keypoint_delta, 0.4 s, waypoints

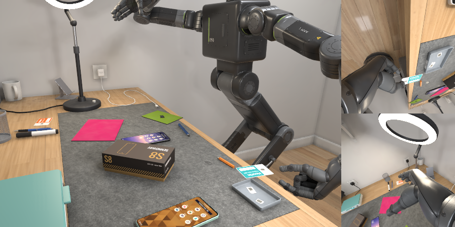R -173 -47 1100, -18 62 -76, -97 2 24, 96, tips 15 -12 123, 21 106 124, 4 106 125, -13 107 122, -28 104 102. L 301 372 581, -81 9 58, -7 -100 6, 13, tips 15 -27 125, 15 -66 125, 6 -44 74, -10 -41 66, -21 -39 60. Camera 377, 0 32 95, 100 -1 0

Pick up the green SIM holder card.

R500500500 L474505523500502499499493500t500500500i500500500m500500500r500500500l500500500
